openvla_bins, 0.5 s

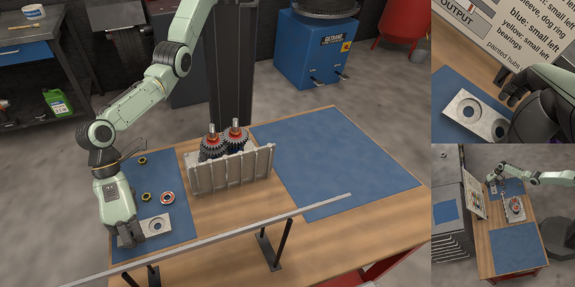R -218 218 664, 5 70 72, 30 67 -68, 78, tips 20 4 148, 31 102 150, 8 102 150, -13 49 79. Base. Camera 666, -6 -71 -70

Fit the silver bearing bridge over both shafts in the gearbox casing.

133 131 134 128 128 128 147 128 133 128 128 125 128 128 126 128 128 128 128 128 128 128
